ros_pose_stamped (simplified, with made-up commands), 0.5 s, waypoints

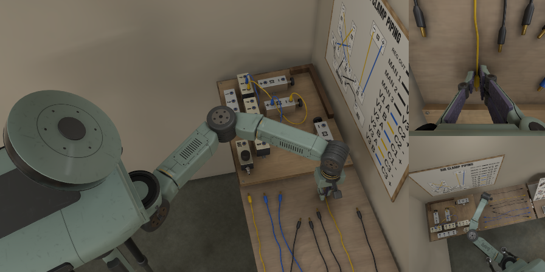R 793 -138 20, 1 5 -100, -95 32 0, 11. Base. Camera 244 -646 1326, 19 58 -80, 88 -45 -12
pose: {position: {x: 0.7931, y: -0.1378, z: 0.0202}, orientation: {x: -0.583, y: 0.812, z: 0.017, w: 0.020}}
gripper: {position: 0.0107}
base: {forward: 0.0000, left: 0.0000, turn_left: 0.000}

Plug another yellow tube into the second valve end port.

pose: {position: {x: 0.8196, y: -0.0643, z: 0.1349}, orientation: {x: -0.709, y: 0.699, z: -0.062, w: -0.064}}
gripper: {position: 0.0000}
base: {forward: -0.0001, left: 0.0002, turn_left: 0.000}
